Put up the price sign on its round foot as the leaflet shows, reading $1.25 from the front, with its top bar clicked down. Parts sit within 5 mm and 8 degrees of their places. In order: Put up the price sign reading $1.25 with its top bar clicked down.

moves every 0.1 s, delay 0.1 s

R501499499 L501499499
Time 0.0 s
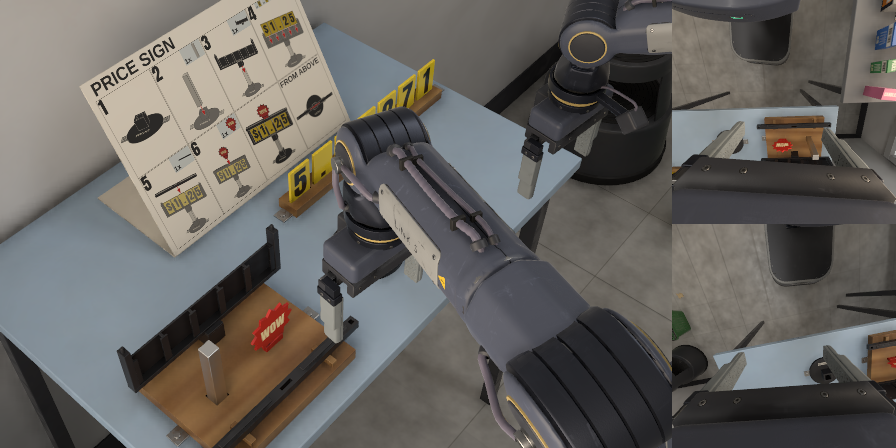C548 R572710461500600500426500433110e643626438 L509696396500600500426500433110e540624325

B504498502
B514494505
B527488510
B539483515
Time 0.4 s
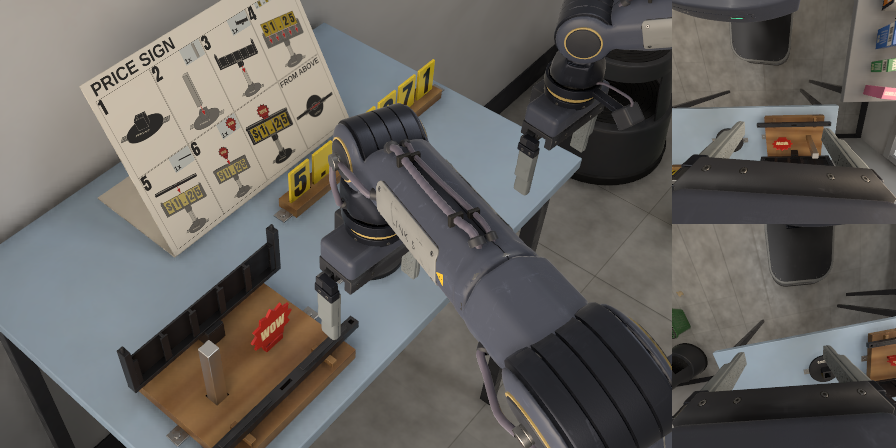C548 R571710463500600500426500432110e641626441 L509695397500600500426500432110e540624327

B548480519
B553478521
R500500500 L500500500 B554478521
B552478520
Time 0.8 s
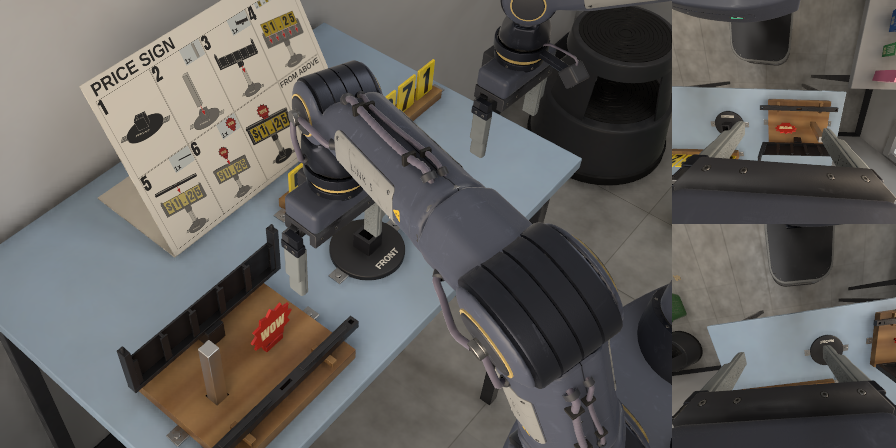C548 R556710484500600500431500428110e630626462 L498696414500600500431500428110e534624343

B544482517
B535485514
B522491509
hold
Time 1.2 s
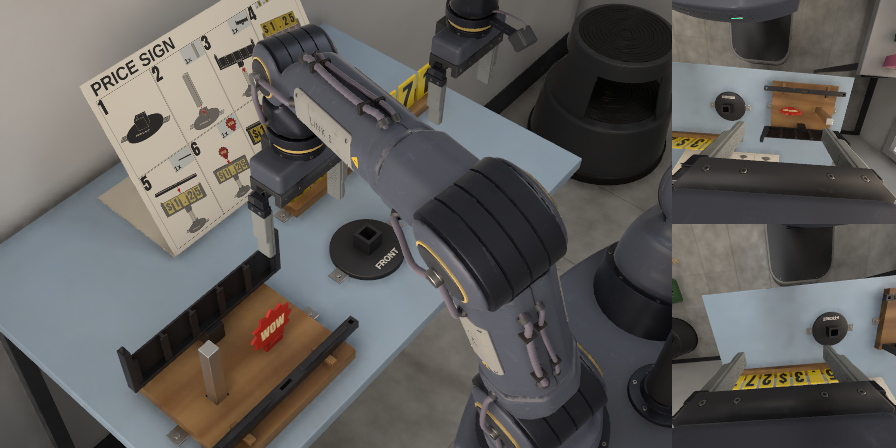C548 R543711499500600500434500425110e617626482 L488696427500600500434500425110e528624358

hold
hold
hold
hold
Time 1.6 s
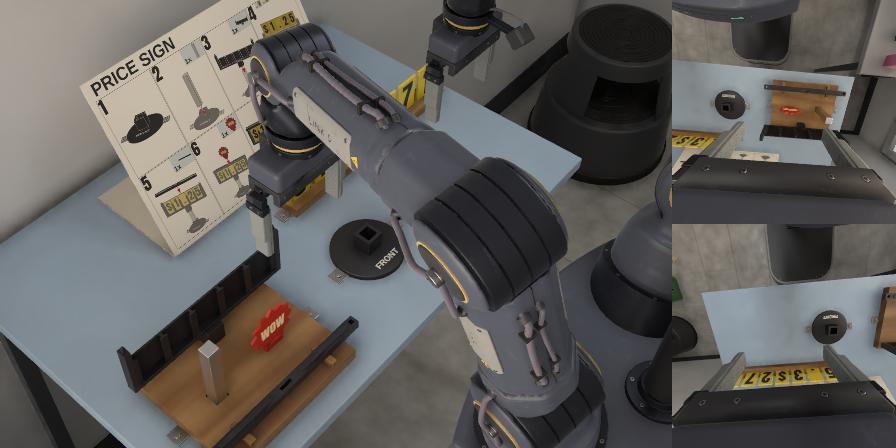C548 R543710499500600500434500424110e616626484 L488695426500600500434500425110e528624360

hold
hold
R501499500 L501499499
R501497502500498500500 L499497499500502500500
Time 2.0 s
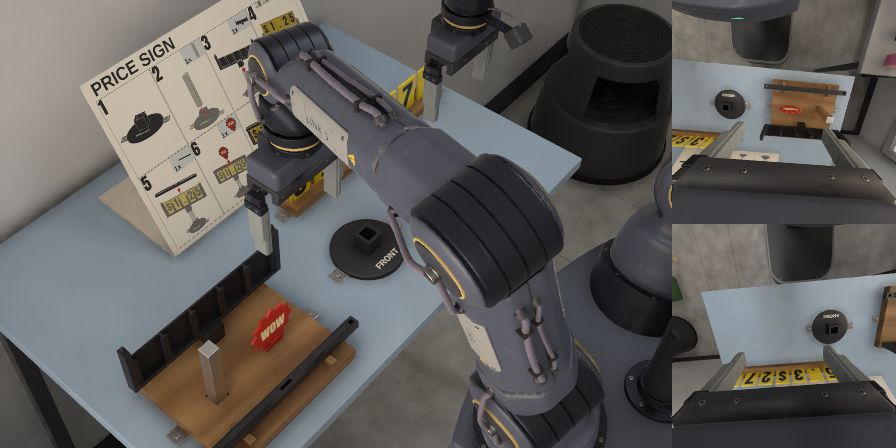C548 R543710500500600500434500425110e615626485 L488696427500600500434500424110e527624360

R500495506500495500492 L497495498500505500493
R500494513500491500500 L495495495500510500500
R500495519500486500484 L493495493500514500487
R500496524500483500500 L490496492500516500500
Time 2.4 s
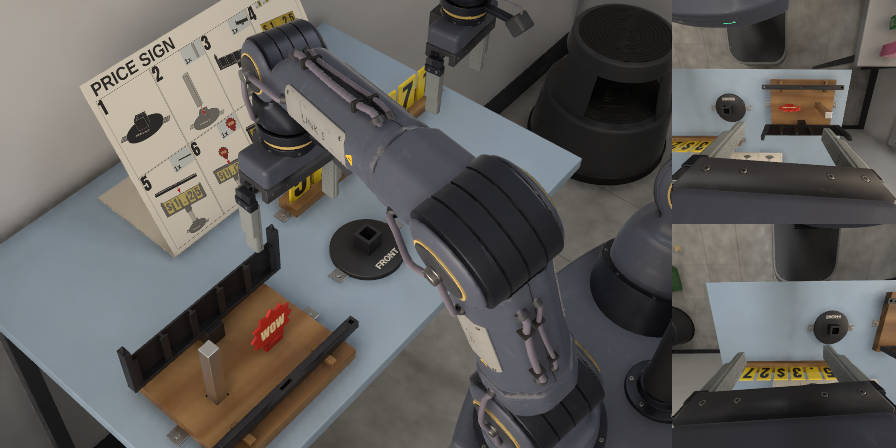C548 R542709503500600500440500420110e615626485 L486694426500600500428500430110e527624360

R500497525500483500487 L489497492500518500490
R500498526500482500500 L489498491500519500500
R500498526501482500492 L489498491500518501493
R500499526501482500500 L489498491500518501500
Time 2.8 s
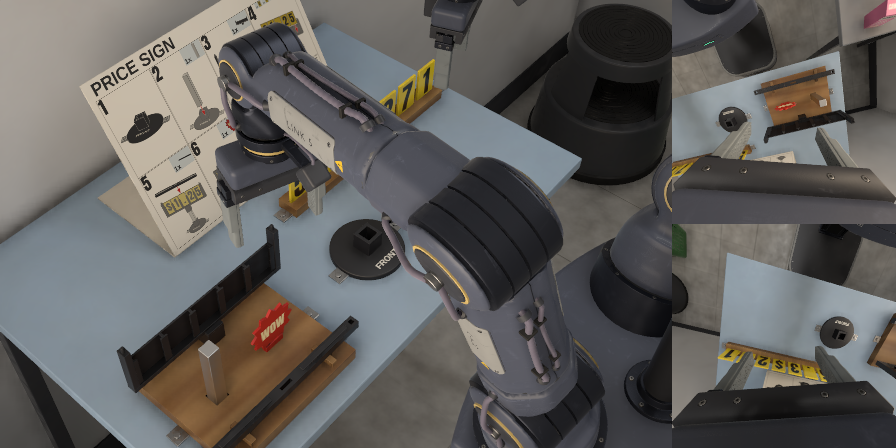C548 R542708515500600499466500406080e613628489 L481693422500600500411500454085e527624360

R500499526500481500493 L489499491500518500494
R500500526500482500500 L489500491500518500500
R500500525500482500493 L489499491500518500494
R500501525501482501500 L489499491500519500500
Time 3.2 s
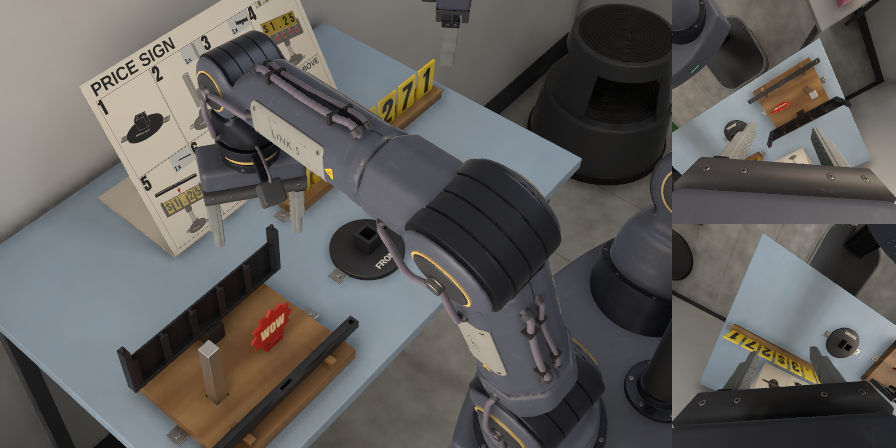C548 R541708527501600500494500400066e611631494 L476693419500600500402500480073e526624359

R500502525501482501492 L489500491500519500494
R500503526500482500500 L489501491500518501500
R499504525500482500493 L489502492500517501494
R499506524500483500500 L490504492500518500500
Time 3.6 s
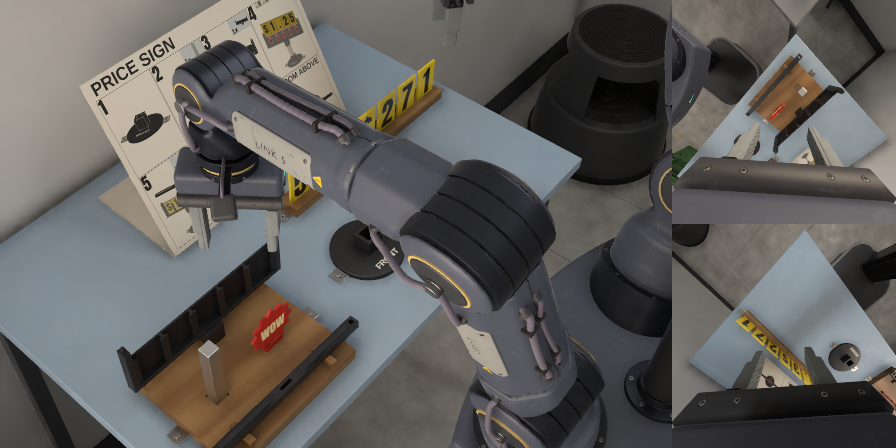C548 R541709538500600499521499402051e608635499 L471693415500600500400500508061e526624360

R500507524501483500493 L490507491500518500495
R500510524501483500500 L489510491500517500500
R500512524500483500493 L489513492500517500494
R500516524500483501500 L490517492500517500500
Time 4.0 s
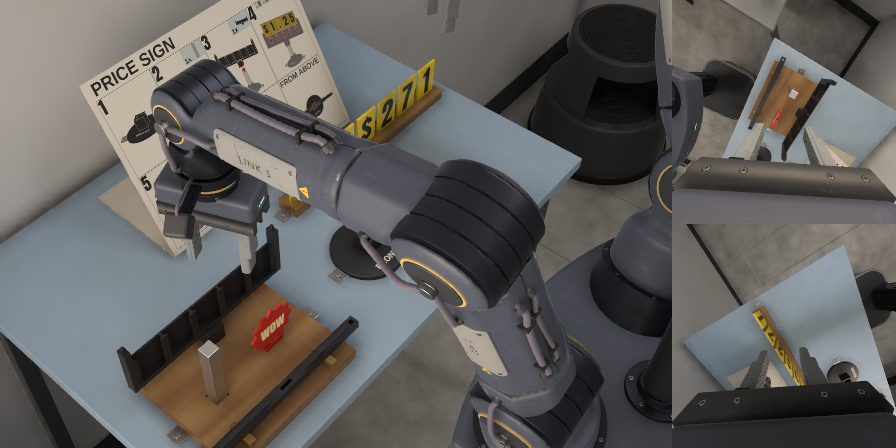C548 R540713549500600500546500411037e605640505 L466697412500600500406500534050e524625360

R500520524501483501494 L491522492500517501495
R500526523501484500500 L491530492500516501500
R499532521500485500497 L491537493500515500500
R499538518500487500500 L493542494500512500500
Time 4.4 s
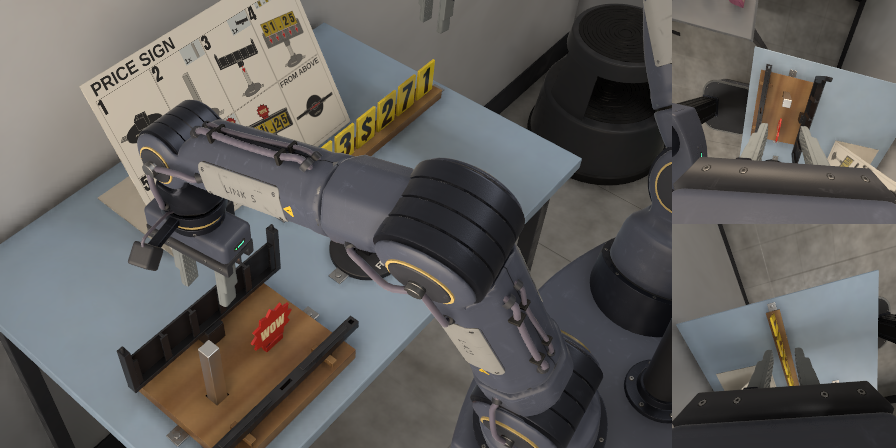C548 R540723559500600500566500425027e602648512 L461709409500600500417500556045e521626362

R500541513501490500500 L496544496501508500497
R501538508501494501500 L498540497501504501500
R501534503 L499535497500502501500
R501525501500499500500 L500525499
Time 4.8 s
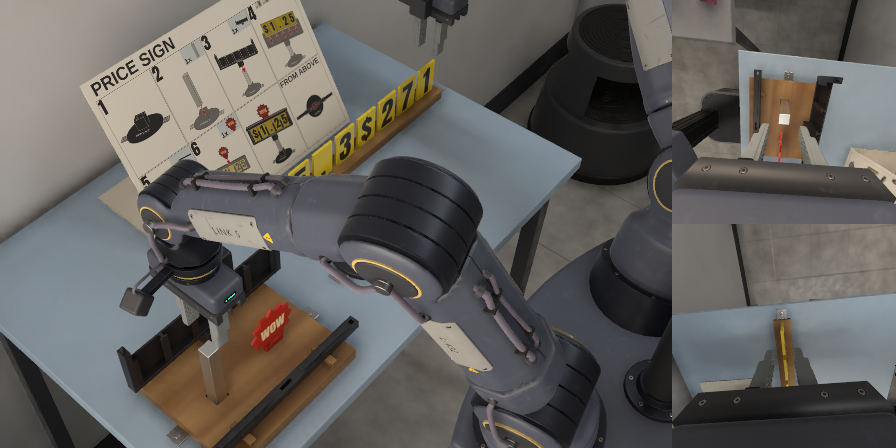C548 R540740565500600500575500434027e599657518 L459727407500600500424500565042e514629365

R501514500 L501514500
R501505499 L501505499
hold
hold
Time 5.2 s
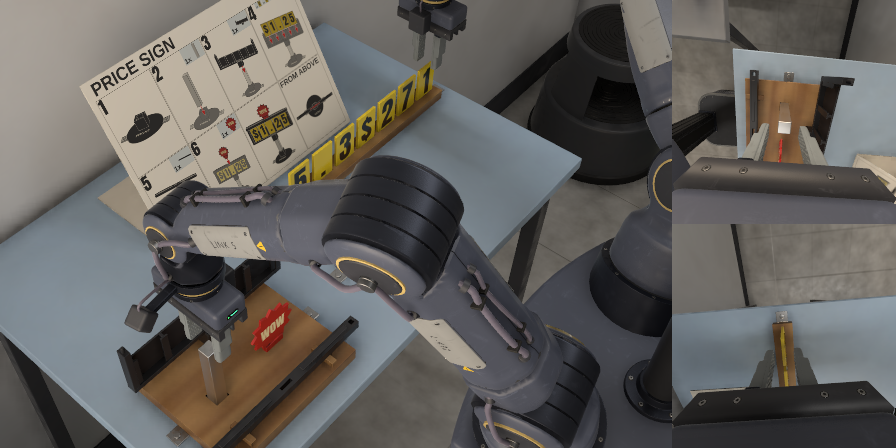C548 R540746565500600500576500435027e598660520 L459733407500600500424500565042e511630367

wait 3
L501499499
R501498499
L502499499
hold
hold
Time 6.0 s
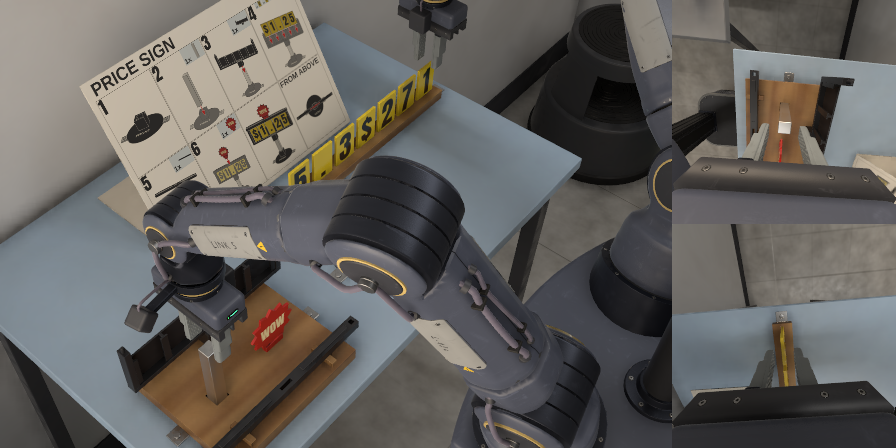C548 R540745565500600500576500435027e598660519 L459732407500600500424500565042e511630367

hold
L500505499
L500513499
L500523499
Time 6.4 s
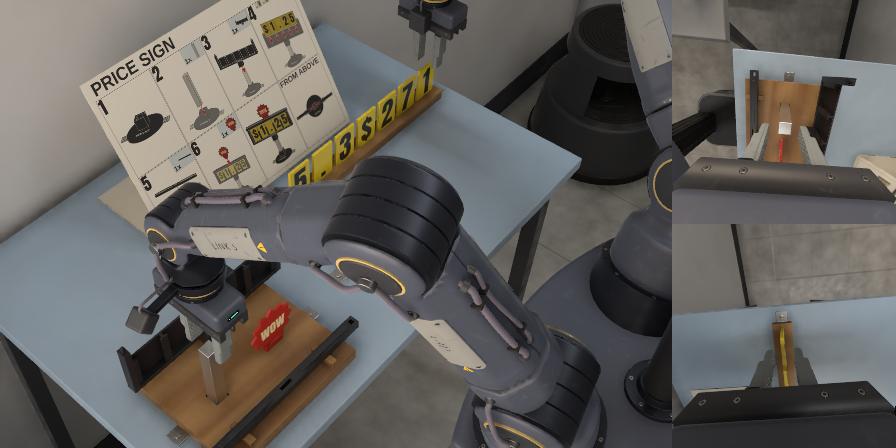C548 R540745565500600500576500435027e598660520 L459734407500600500424500565042e510630367

L500530500
L501526500
L501517499
L501507499
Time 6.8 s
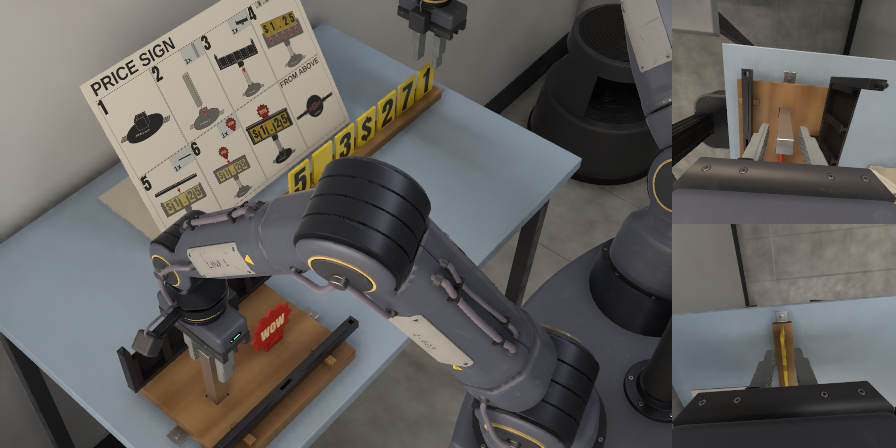C548 R540746565500600500576500435027e598660520 L459745407500600500424500565042e505634370

L501502499
hold
L501499499500500500460
L501499499500500500460
L501499499500500500460
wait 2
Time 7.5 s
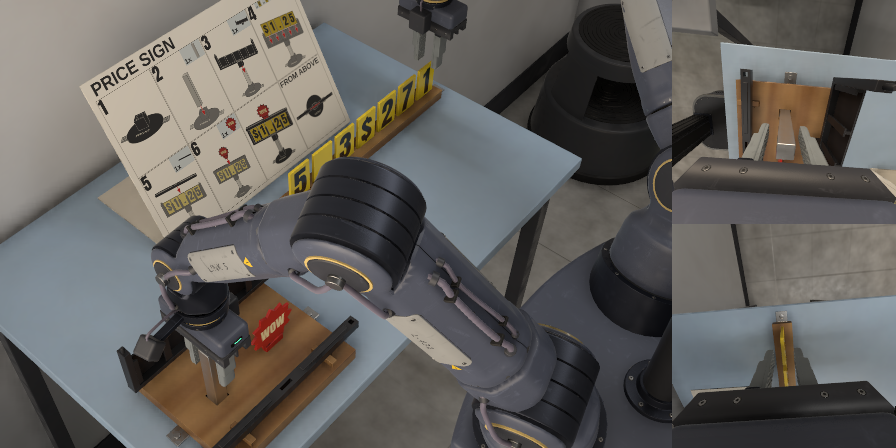C548 R540745565500600500576500435027e598660519 L459746407500600500424500565042e504634370

L500500500500500500471
hold
hold
hold
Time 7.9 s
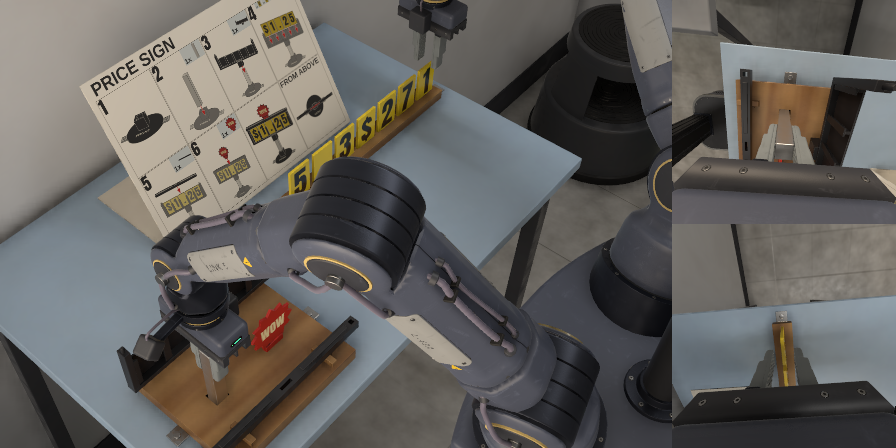C548 R540745565500600500576500435027e598660519 L459746407500600500424500565019e504634371

hold
L501493499
L501484499
L501473500
L501464501
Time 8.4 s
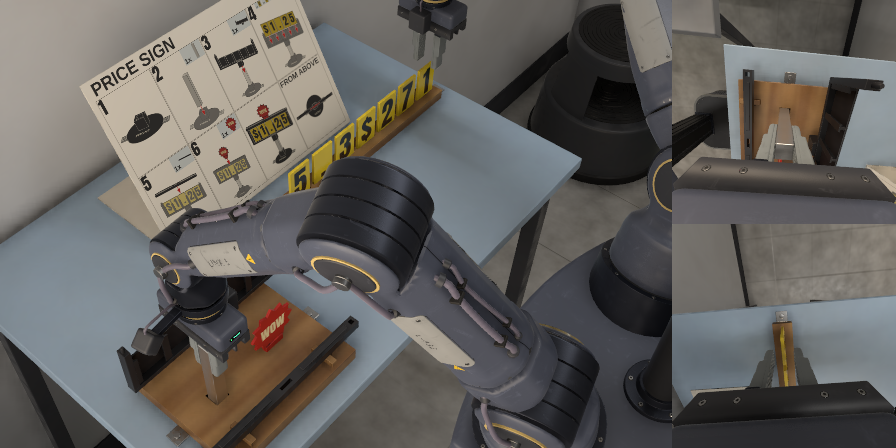C548 R540746565500600500576500435027e598660520 L459742407500600500424500565019e505633370

L505455505
L510451511
L517455520
L524466529
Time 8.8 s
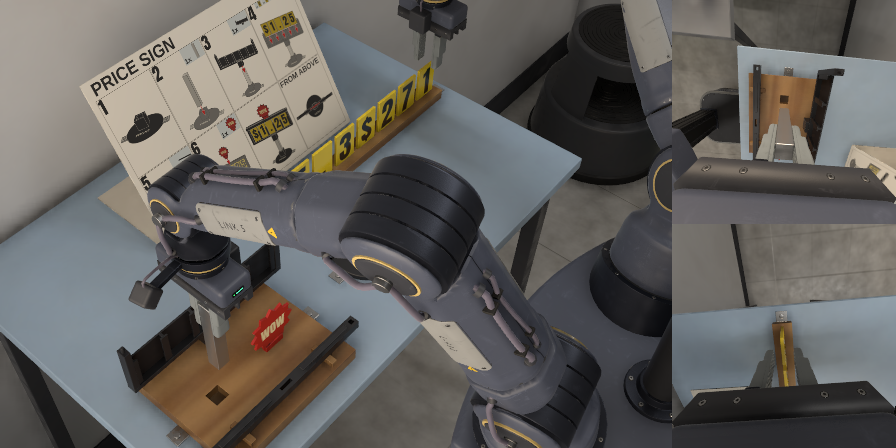C548 R540745565500600500576500435027e598660519 L462723410500600500424500565019e514628365

L530478538
L532489541
L535496543
L535498543
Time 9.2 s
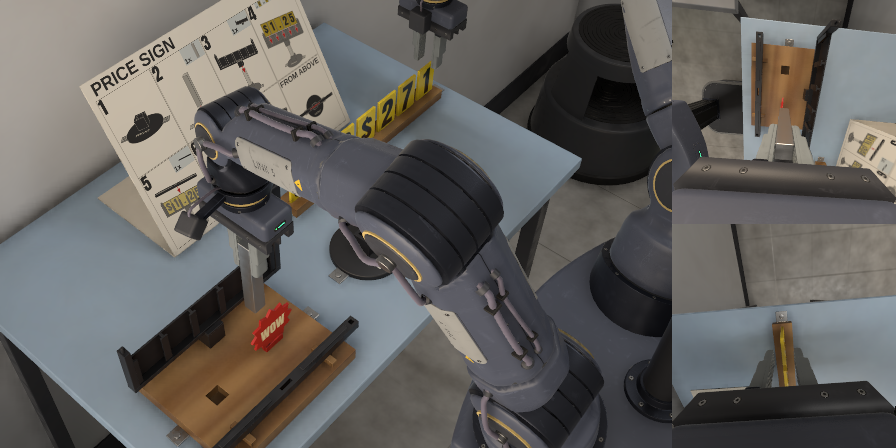C548 R540746565500600500576500435027e598660520 L474715427500600500424500565019e517627367

L535499543
L534500543
L534501542
L533502541
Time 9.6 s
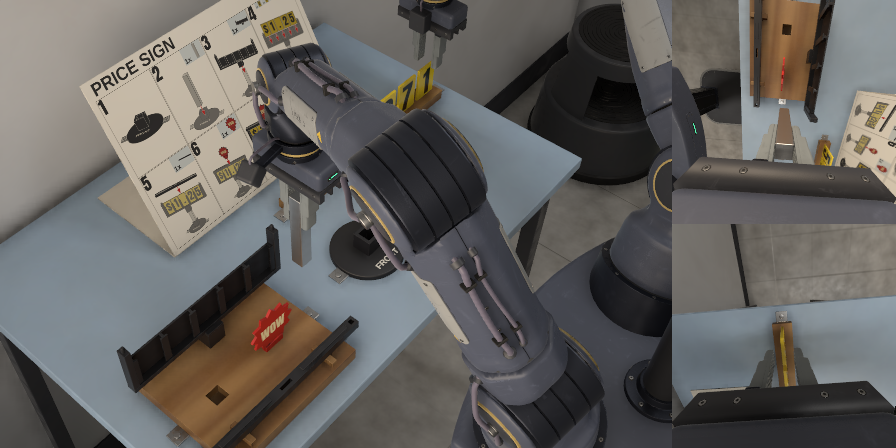C548 R540746565500600500576500435027e598660519 L489715446500600499424500565019e516627377

L531505539
L529508536
L527512533
L524515530
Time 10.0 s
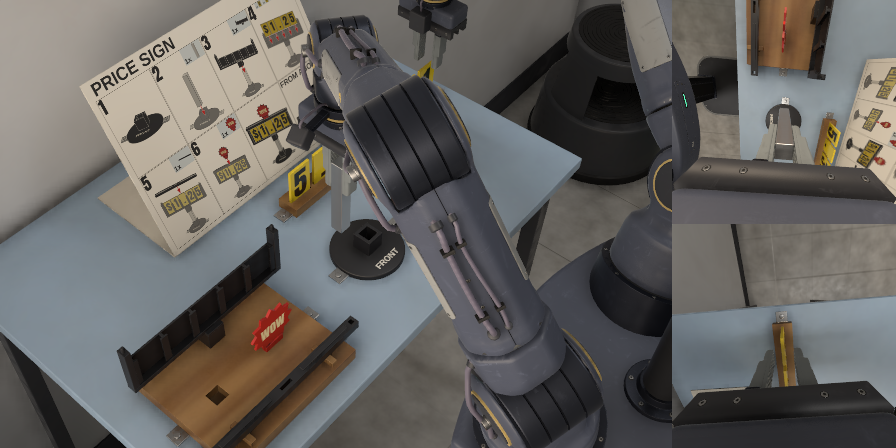C548 R540746565500600500576500435027e598659519 L502718463500600500424500565019e514629390

L521519525
L517522520
L512525513
L507526508
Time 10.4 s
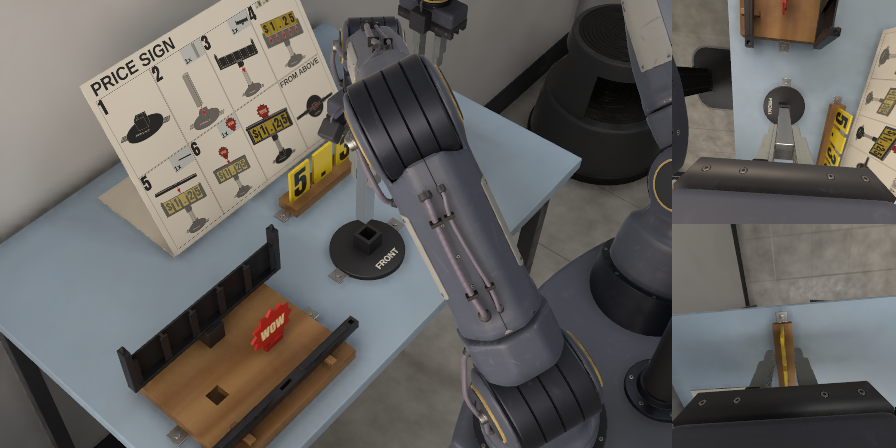C548 R540746565500600500576500435027e598659519 L511727474500600500424500565019e515633402

L503520503
L501514500
hold
L500501498
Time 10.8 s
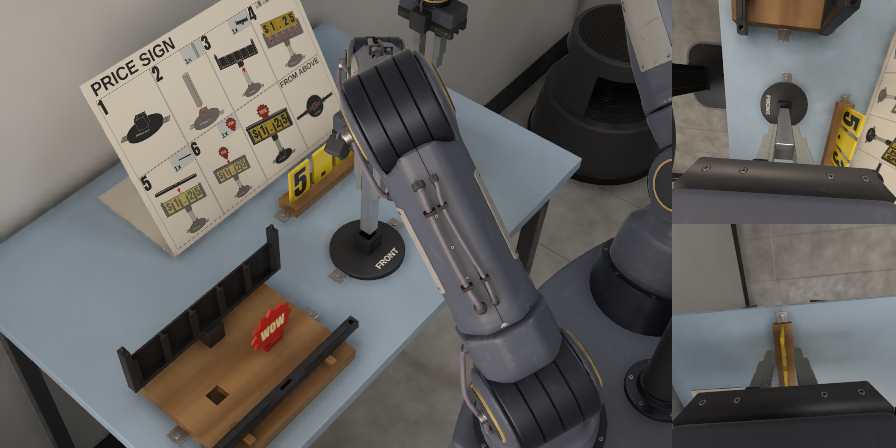C548 R540746565500600500576500435027e598659519 L512735476500600500424500565019e514636408

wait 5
L500499498
hold
hold
hold
L500502499
L499505499500501500500
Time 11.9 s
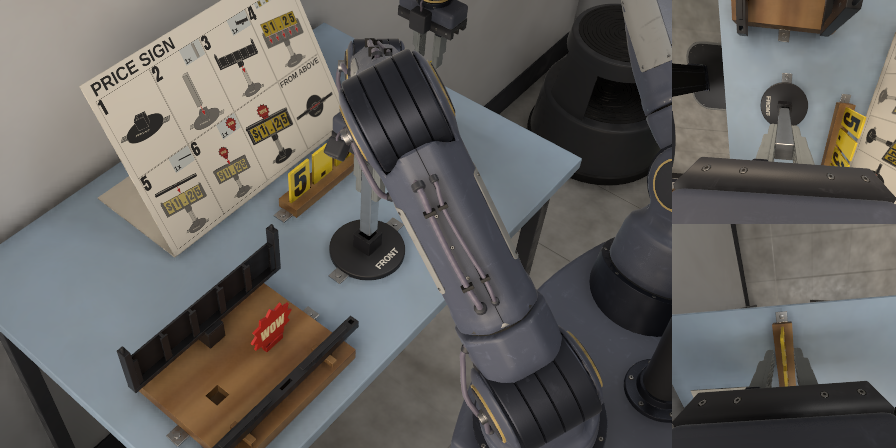C548 R540746565500600500576500435027e598659519 L512735475500600500424500565019e514636408

L499506499
L500507499
L501512499
L500516498
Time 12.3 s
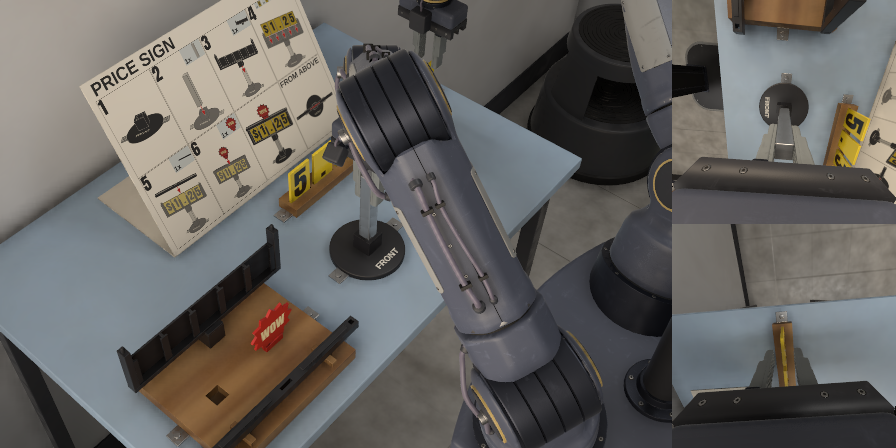C548 R540746565500600500576500435027e598659519 L512739476500600500425500566019e513637409

L500515498
L501512498
L500506499
L500502499
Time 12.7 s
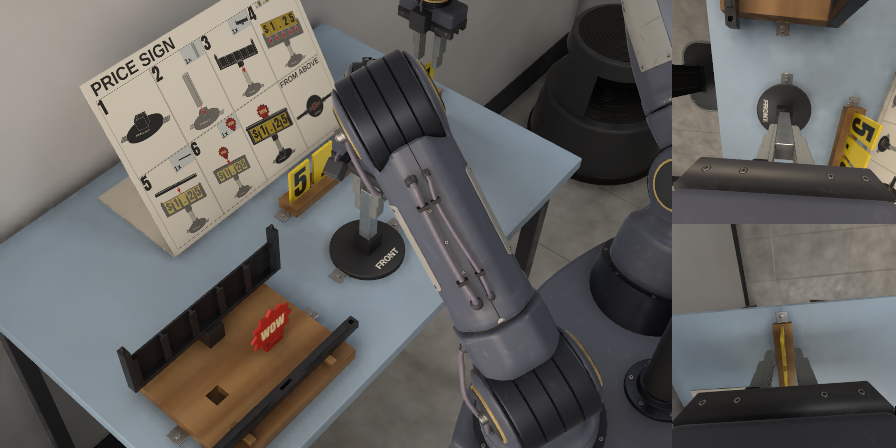C548 R540746565500600500576500435027e598659519 L512745475500600500425500566019e512639412

hold
hold
L500500499500500500523
hold
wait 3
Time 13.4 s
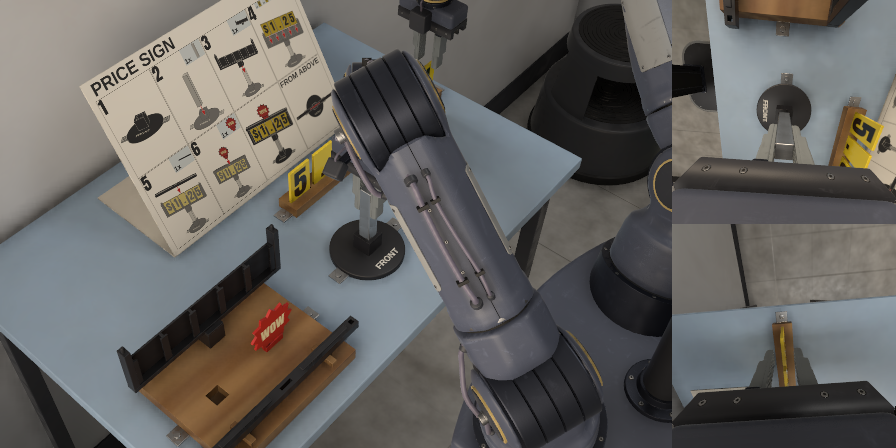C548 R540746565500600500576500435027e598660519 L512745476500600500425500566019e512640412

hold
hold
hold
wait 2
L501493498
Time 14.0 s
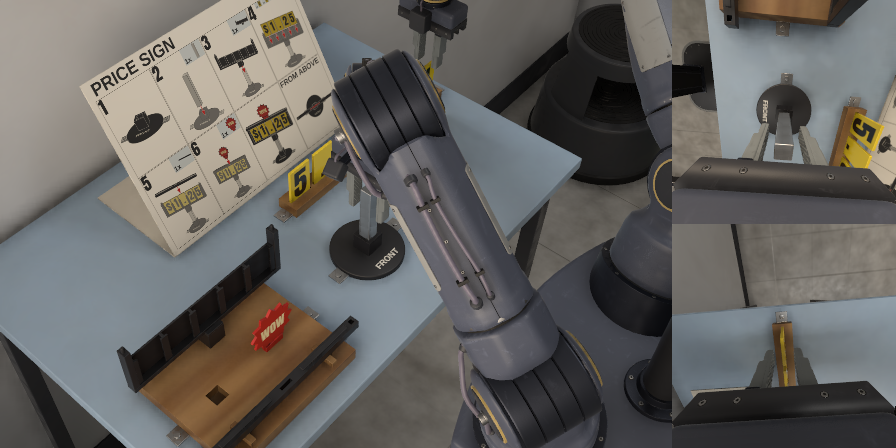C548 R540746565500600500576500435027e598659519 L512745476500600500425500566042e512640412

L501486498
L500475499
L499467499
L494469495
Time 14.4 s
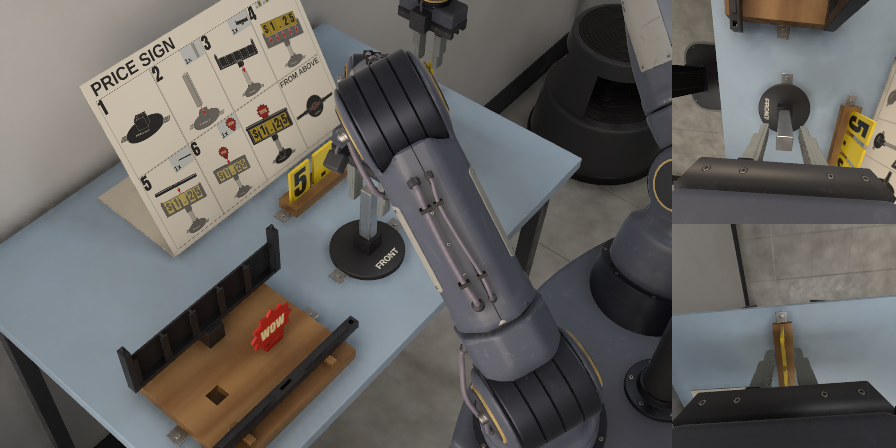C548 R540746565500600500576500435027e598659519 L512739475500600500425500566042e513638410

L487476489500500500497
L476484480
L466490473
L460494468
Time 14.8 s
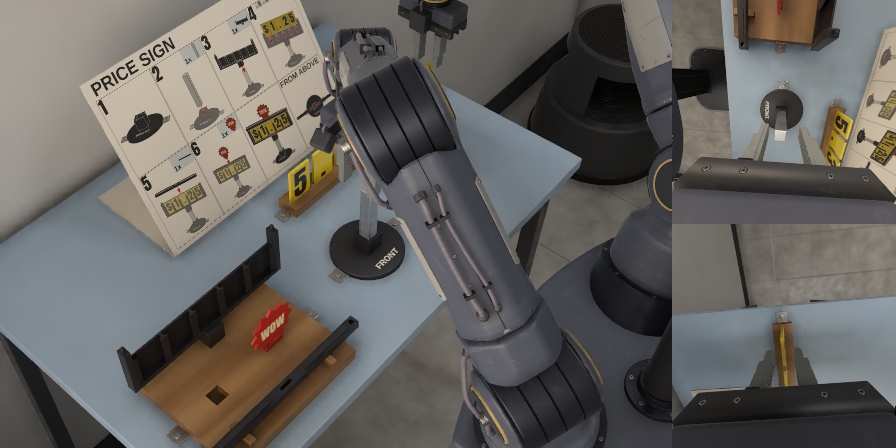C548 R540746565500600500576500435027e598660519 L506729471500600500425500566039e513634401

L459496467500500500495
L459497467
L459498468
L459500468
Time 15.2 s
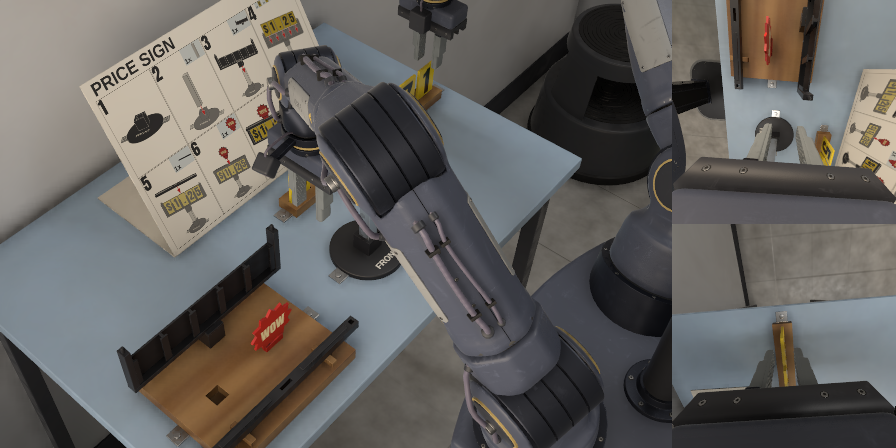C548 R540746565500600500576500435027e598660519 L488727458500600500425500566034e509633390

L460501468500500500495
L461502469
L462505470
L464508471
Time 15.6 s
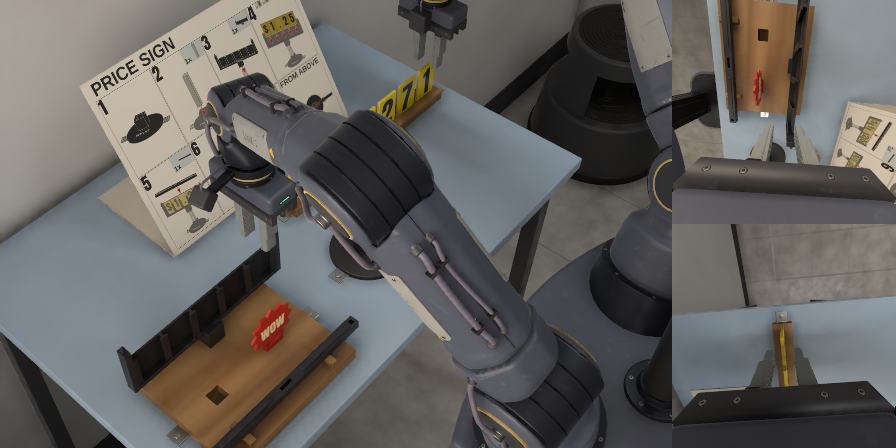C548 R540746565500600500576500435027e598659519 L471727444501600500425500566029e505634383

L466512474500500501497
L472518478
L481520484
L491516492
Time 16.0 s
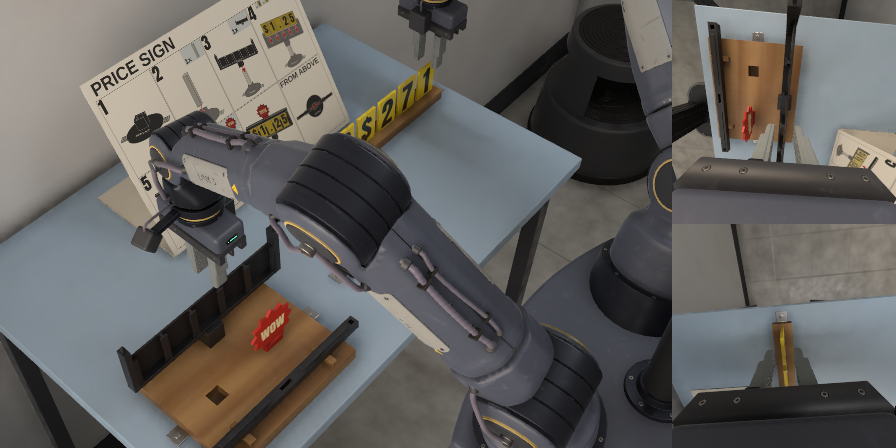C548 R540745565500600500576500435027e598659519 L456733433500600500425500566026e500637380

L498512497
L501505499
L501501499
hold
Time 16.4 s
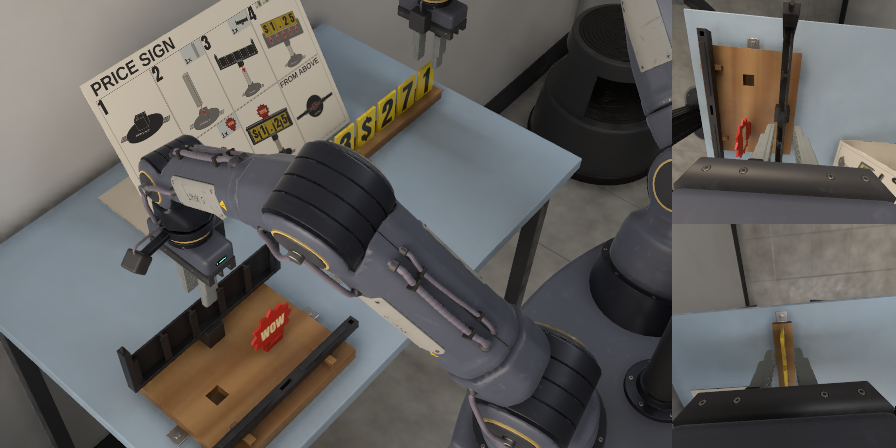C548 R540746565500600500576500435027e598659519 L453738431500600500425500566026e498639380

hold
hold
hold
L501499500
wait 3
R500506499 L501504499
R500513499 L501510499
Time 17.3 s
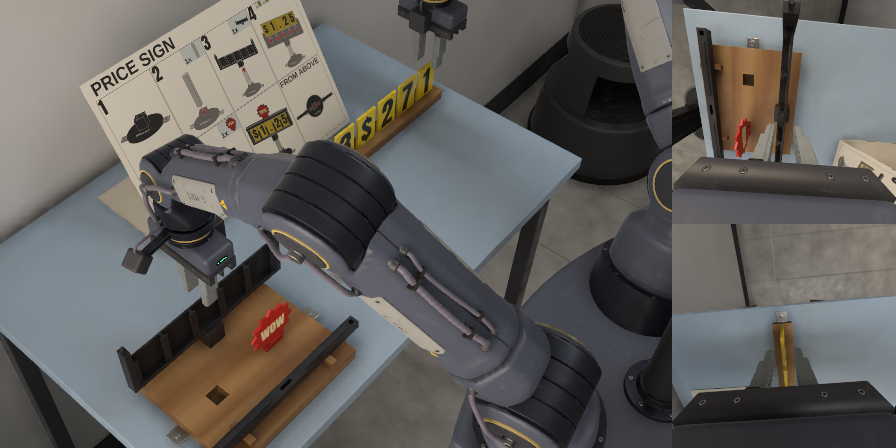C548 R540745565500600500576500435027e598659519 L454738431500600500425500566026e498639380

R501517500 L501517500
R501515500 L501521500
R501509499 L501519499
L501513499
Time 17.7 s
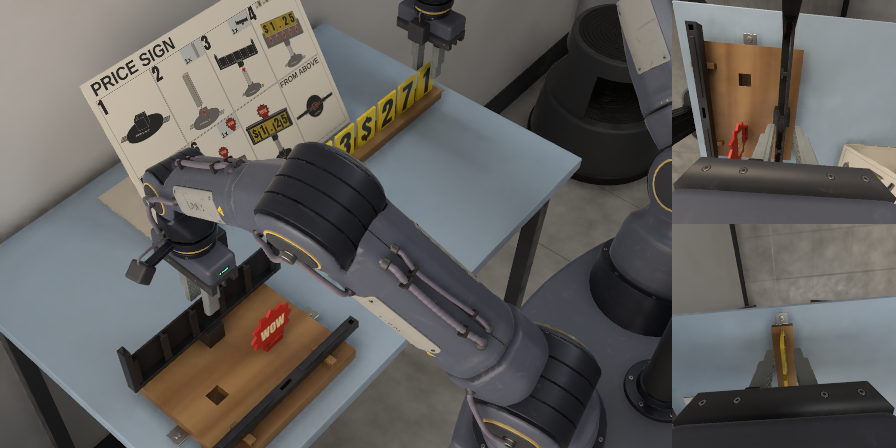C548 R540752565500600500576500435027e597662521 L454745432500600500425500566026e495641382

R501499499 L501505499
hold
hold
R501499500500501500473 L500499500500499500474
hold
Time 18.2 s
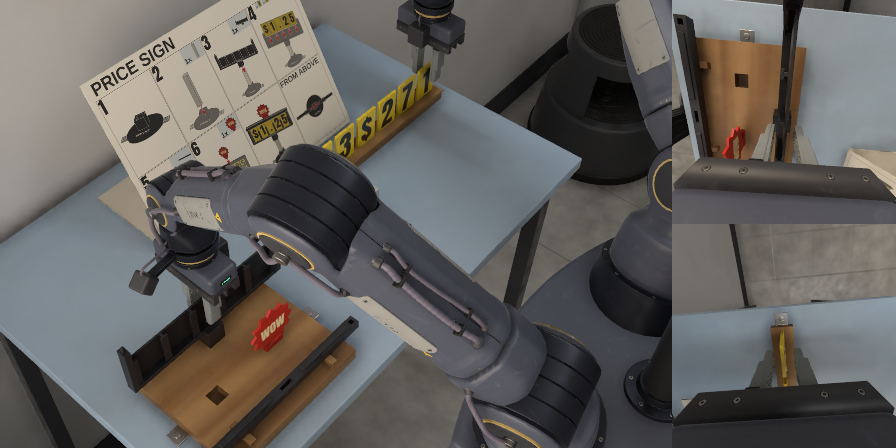C548 R540753565500600500576500435027e597663521 L454749432500600500425500566026e494643383

R500499499
hold
hold
hold
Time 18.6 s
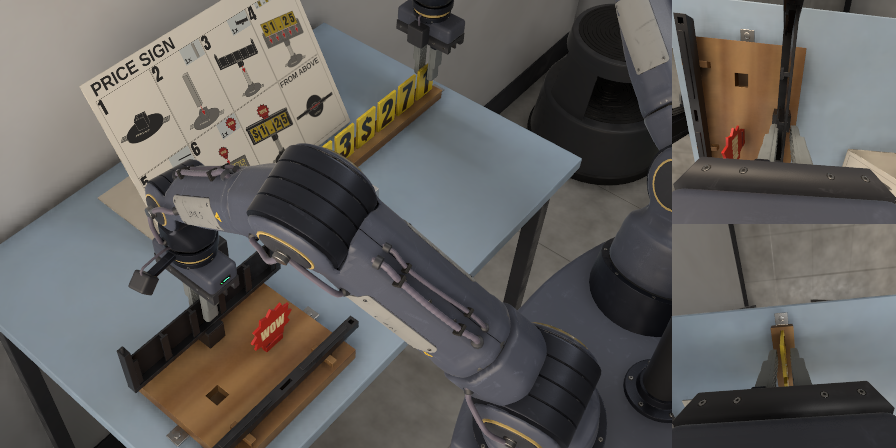C548 R540753565500600500575500434010e597663521 L454749432500600500424500565009e494643383

hold
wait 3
L501493499
L501485499
L501477499
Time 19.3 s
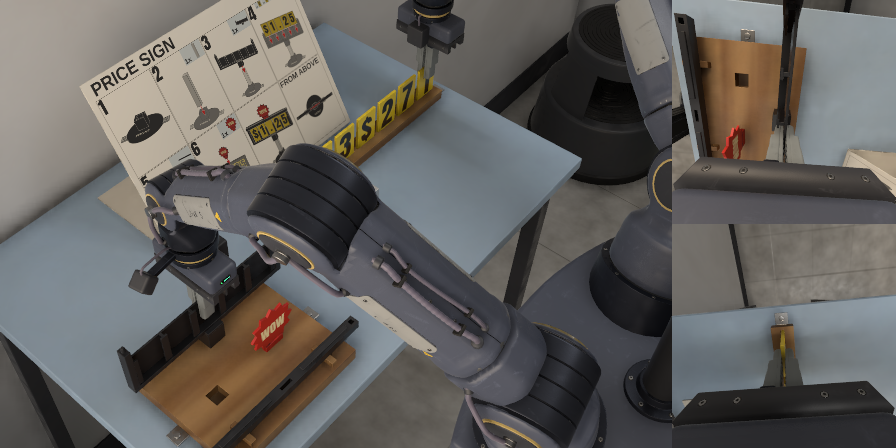C548 R540753565500600500575500434004e597663521 L454748432500600500424500565003e494642383

L501472500
L504464502
L508457505
L516455511
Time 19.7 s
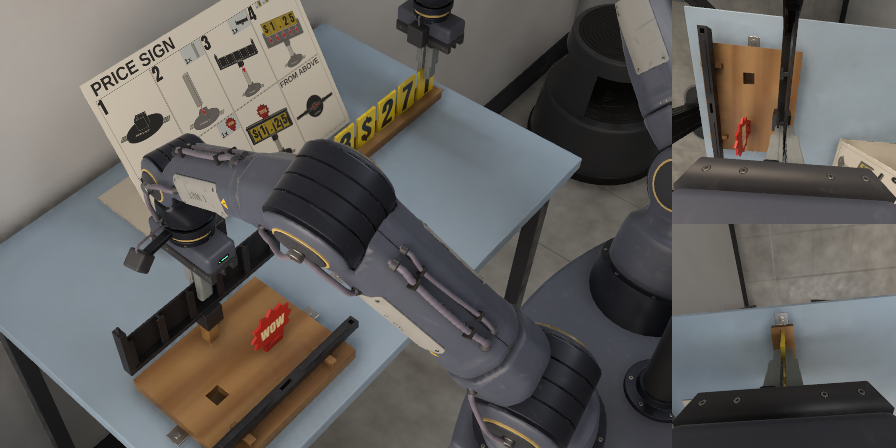C548 R540753565500600500575500434004e597663521 L454736432500600500424500565003e499638380

L525458518
L533466525
L538474529
L542483531
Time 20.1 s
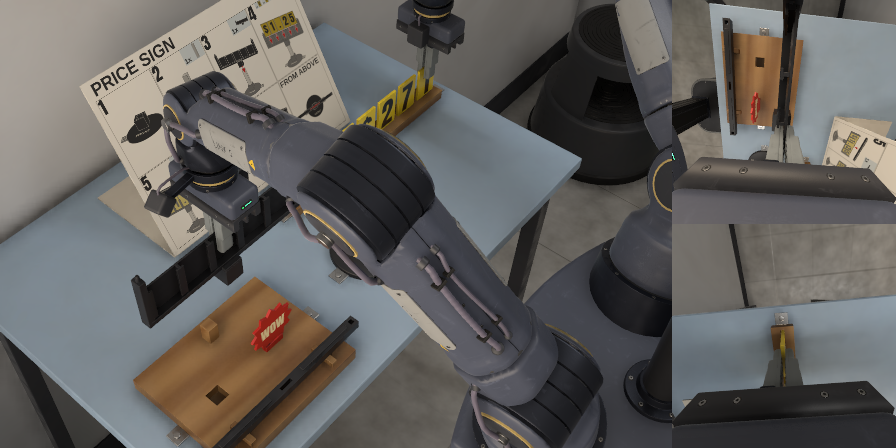C548 R540753565500600500575500434004e597663521 L464719440500600500424500565003e506633379

L543490532
L542495532
L543498532
L542499530
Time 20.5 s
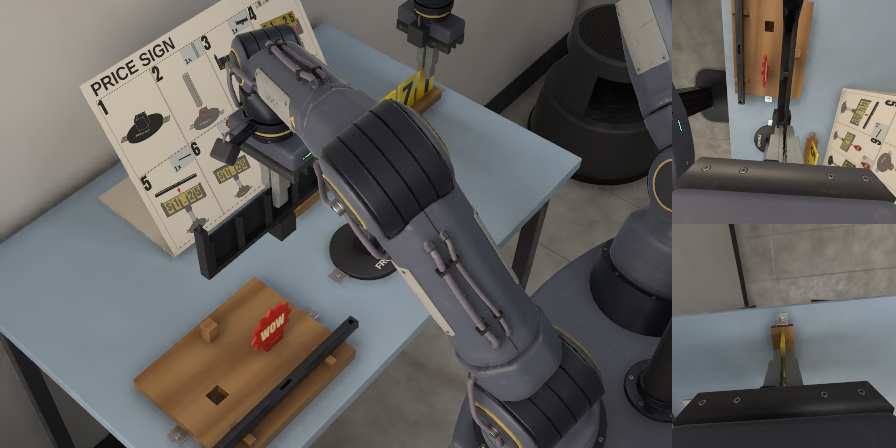C548 R540753565500600500575500434004e597663521 L482714454500600500424500565003e510631385

L540500529
L538500528
L534501526
L531502524
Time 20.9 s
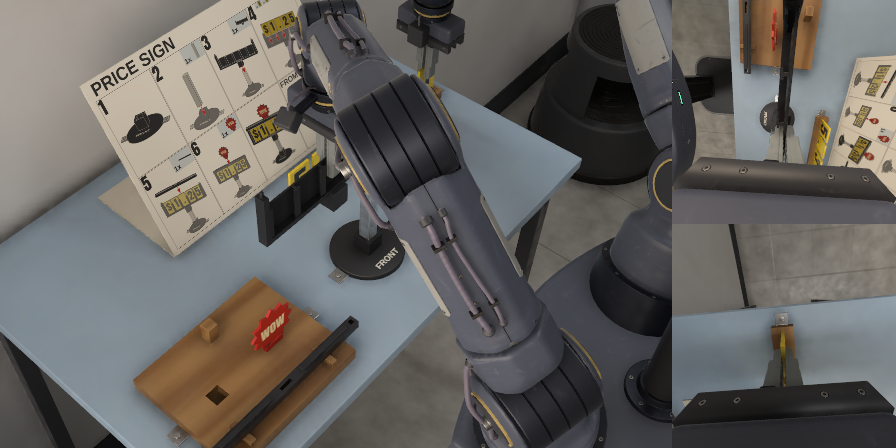C548 R540753565500600500575500434004e597663521 L499714467500600500424500565003e513631394

L527502520
L518504512
L509505505
L502504500
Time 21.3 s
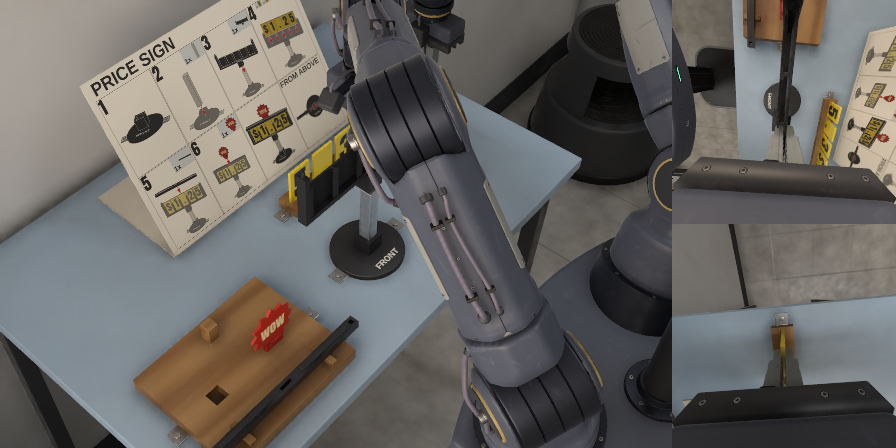C548 R540753565500600500575500434004e597663521 L510716476500600500424500565003e515632401

hold
L500499499
hold
hold
L500502498
